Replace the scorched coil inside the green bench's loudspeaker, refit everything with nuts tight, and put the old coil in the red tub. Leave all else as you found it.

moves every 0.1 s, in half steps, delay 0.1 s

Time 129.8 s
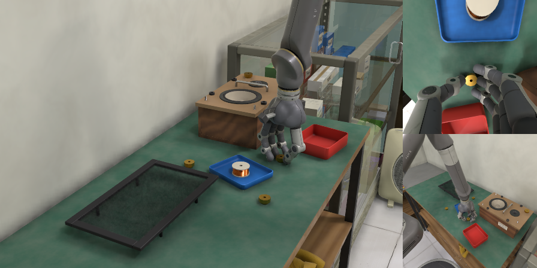C524 R556664581497600504443496582023t500479675i530516676m500525678r470515676e581502556

Rt500502499m500497499
Rt500499500i500501500m500501500r500501500
Rt500498500i500502500m500502500r500502500
Rt500497500i500504500m500503500r500504500
Rt500495500i500505500m500504500r500505500
Rt500493500i500508501r500508501
Rt500493501i500507502m500500499r500508502
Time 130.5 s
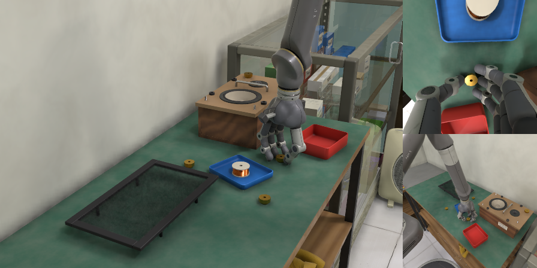C524 R556664581497600504443495582030t500476675i530519676m500529678r470518676e581502556

Rt500494501i500506502m500498500
Rt500495501r500504501
hold
Ri500501500m500499500
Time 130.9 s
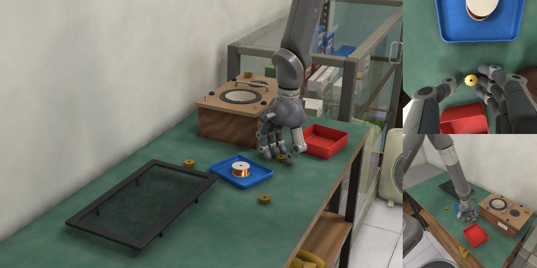C524 R556664581497600503443496582035t500469676i530526678m500528678r470527678e581502556

Ri500501500r500501500
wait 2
R500474500503506501500
R499444503503514501500
R498418505500534500500t500501500
R499408510499556498500t500502500
